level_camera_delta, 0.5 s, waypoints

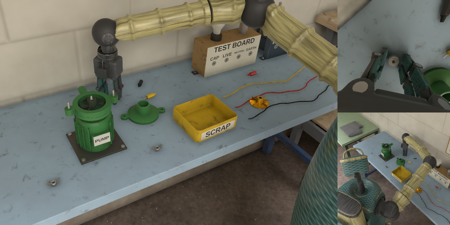R -168 718 1002, 0 100 0, 95 0 -32, 38. Camera 1519, 3 62 79, 100 -5 0

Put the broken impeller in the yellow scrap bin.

R497376455500528501500
